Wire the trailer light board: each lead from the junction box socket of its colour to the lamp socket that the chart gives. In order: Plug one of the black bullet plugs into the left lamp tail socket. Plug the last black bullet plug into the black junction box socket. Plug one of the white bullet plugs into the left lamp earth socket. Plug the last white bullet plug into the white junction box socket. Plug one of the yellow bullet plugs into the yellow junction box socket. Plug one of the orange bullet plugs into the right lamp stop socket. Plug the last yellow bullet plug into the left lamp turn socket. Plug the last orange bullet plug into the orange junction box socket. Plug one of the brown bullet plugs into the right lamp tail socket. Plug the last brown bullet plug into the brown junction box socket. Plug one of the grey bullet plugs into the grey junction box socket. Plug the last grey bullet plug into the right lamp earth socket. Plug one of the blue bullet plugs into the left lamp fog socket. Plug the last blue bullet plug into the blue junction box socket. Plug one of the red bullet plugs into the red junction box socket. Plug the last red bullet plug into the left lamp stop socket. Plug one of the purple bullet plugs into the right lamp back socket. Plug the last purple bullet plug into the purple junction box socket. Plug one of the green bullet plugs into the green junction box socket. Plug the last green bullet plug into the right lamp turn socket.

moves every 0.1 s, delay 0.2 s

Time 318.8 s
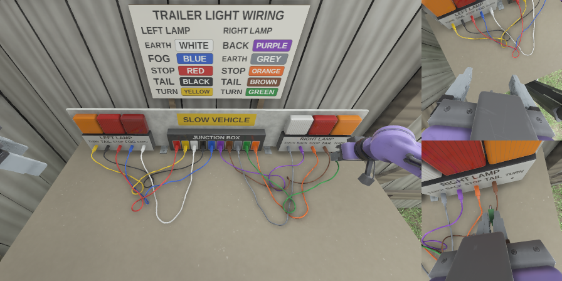C546 R616631357501587550600501497011e633570249 L400581316520593531583500445079e366572230 E500546

R518519524
R507513520
R501507512
hold
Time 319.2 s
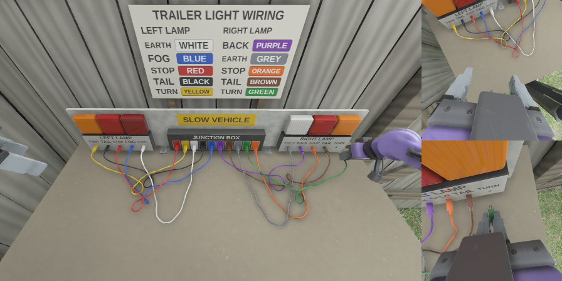C546 R630640365501587550600500498011e631567258 L400581316520593531583500445079e366572230 E500546

hold
hold
R500499505
R500499510
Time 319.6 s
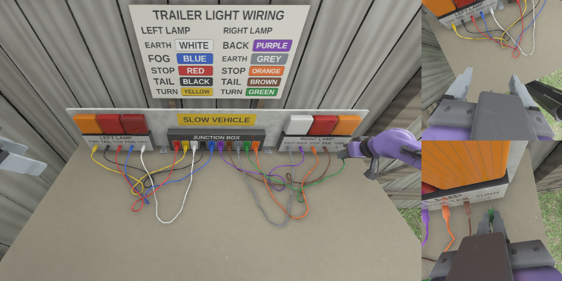C546 R631641368501586550600500498011e629566262 L400581316520593531583500445079e366572230 E500546

R500499513e495500512
R500499514e495502512
R500499514501500500500e495502512
R500500516502500500500
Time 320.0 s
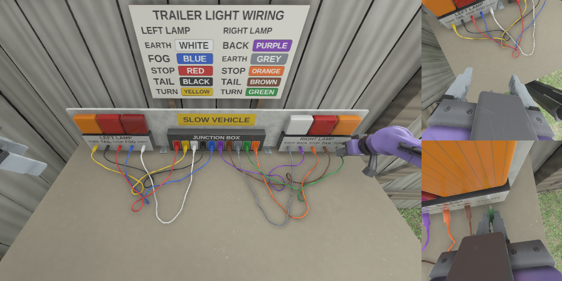C546 R631641371501587550600500498011e628566264 L400581316520593531583500445079e366572230 E500546

R500500518503500500500
R500500521504500500500
R501500520
R500500516 L500501503
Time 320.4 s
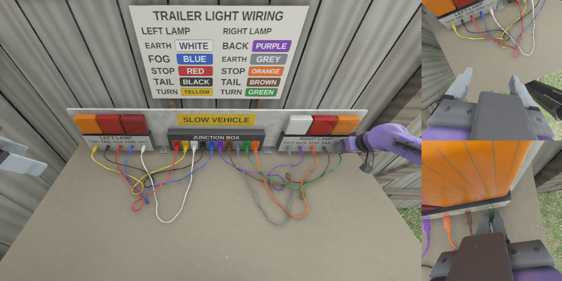C546 R631641376501586551600500499011e627566269 L400581316520593531583500445079e366572231 E500546

R500501510502500500500
R500501503501500500500
R499501502500500500500
L500501503
